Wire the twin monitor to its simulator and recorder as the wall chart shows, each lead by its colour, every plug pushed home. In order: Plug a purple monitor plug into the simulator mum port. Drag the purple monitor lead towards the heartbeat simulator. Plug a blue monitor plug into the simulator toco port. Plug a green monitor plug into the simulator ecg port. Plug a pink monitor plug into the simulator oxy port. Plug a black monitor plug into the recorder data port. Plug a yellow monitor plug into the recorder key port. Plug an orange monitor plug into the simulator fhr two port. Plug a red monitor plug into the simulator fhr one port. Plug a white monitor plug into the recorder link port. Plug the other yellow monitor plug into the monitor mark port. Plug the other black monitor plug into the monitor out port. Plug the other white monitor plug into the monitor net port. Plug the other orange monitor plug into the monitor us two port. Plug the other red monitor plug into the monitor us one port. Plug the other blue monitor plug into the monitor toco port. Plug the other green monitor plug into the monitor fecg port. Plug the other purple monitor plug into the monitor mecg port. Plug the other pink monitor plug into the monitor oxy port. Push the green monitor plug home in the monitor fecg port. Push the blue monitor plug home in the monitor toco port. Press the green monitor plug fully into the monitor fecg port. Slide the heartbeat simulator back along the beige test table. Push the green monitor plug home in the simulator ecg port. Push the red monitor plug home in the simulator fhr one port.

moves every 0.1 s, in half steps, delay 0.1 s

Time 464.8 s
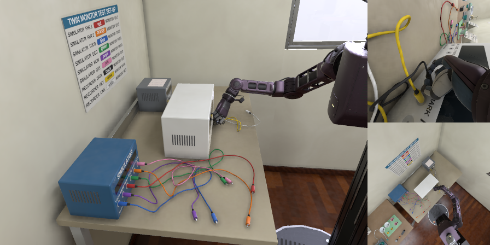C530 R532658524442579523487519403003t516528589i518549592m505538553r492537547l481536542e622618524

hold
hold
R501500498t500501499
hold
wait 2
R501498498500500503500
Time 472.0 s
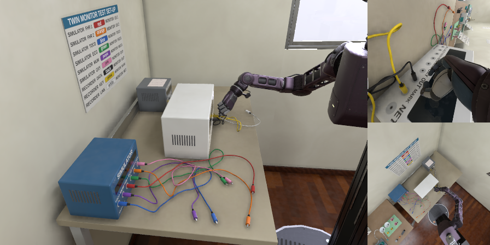C530 R536645523429566524485519403009t515524591i515555592m505536562r492534554l482533549e633617528

R515500510499506502500t500498500l500500501
R530502524498516503500l500500501
R546506535495526504500
R558508546495532504500
R573510559494540505500
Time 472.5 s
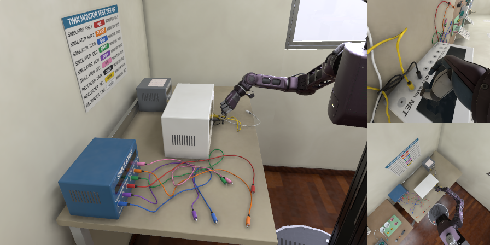C530 R543646530431566531472516405012t515522590i515557592m505536562r492534555l482533550e645615530

R585510567493546507500e597486495
R590510574493548507500e598488486
R592512575493550507500
R587512574493550507500
R582510571493546507500
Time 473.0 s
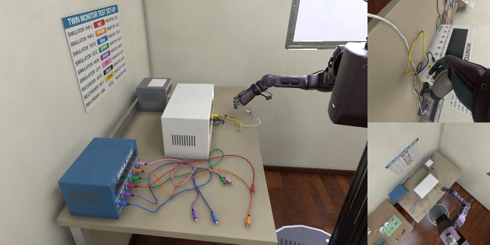C530 R565649549445565553435507424012t515522590i515557592m505536562r492534555l482533550e668612527

R571510563494540505500
R560510550495534504500
R542508537498526503500
R529506525499520502500
R515502513
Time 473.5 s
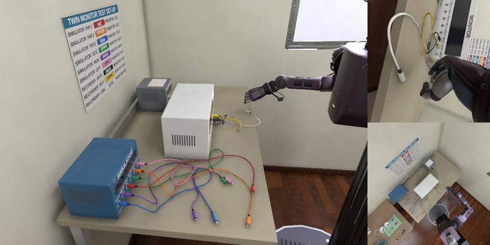C530 R581651563459566564416500446012t515522590i515557592m505536562r492534555l482533550e677614521

hold
hold
hold
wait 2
R497500498
hold
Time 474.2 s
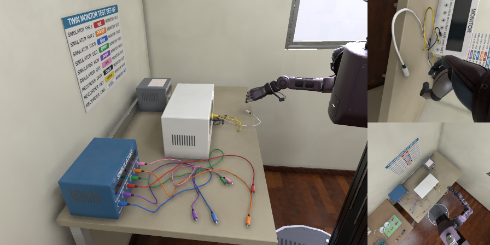C530 R583651564461566565414500449012t515522590i515557592m505536562r492534555l482533550e677614520

hold
hold
R498514496e496512492
R496530495
R496546492
R496552492
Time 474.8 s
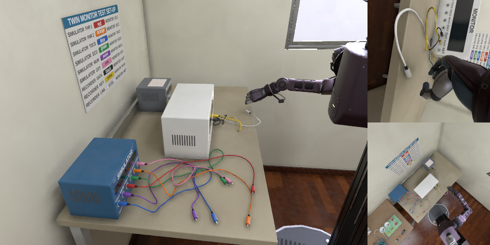C530 R582656564461566565414500449012t515522590i515557592m505536562r492534555l482533550e676617518

R497552493
R498544496
R498534499
R501526498
R500514497
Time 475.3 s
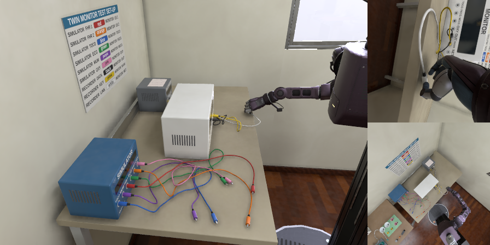C530 R582667563461566565414500449012t515522590i515557592m505536562r492534555l482533550e674619517

hold
hold
hold
Rt500505500i500495500
R498500499
Ri501495500
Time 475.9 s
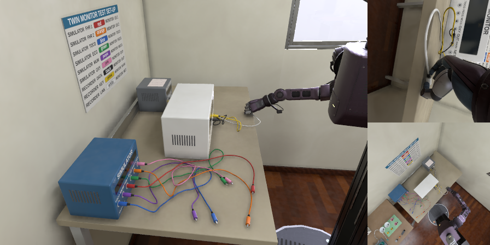C530 R582668563461566565414500449007t514526590i515554592m505536562r492534555l482533550e673620517

Ri501495500
Ri501495500
Rt500496500i500495500
Rt501501499i501496498
Rt502510495i502490494m500500498r500500498l500500498
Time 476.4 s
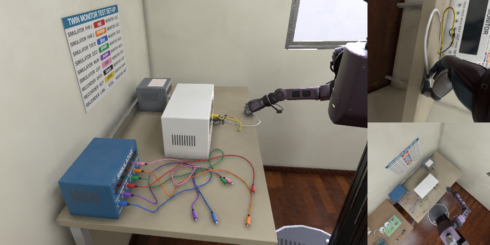C530 R582668563461566565414500449005t514525590i515549592m506536562r492534555l482533550e673619518

Rt502519490i503485489m500500497
Rt502519489i503484489r500500497l501500498
R500490497t503520488i504482488m500500497l501501498
R500472497r500500498
R495448497t503518490i503483489m500500497r500500498l500500498
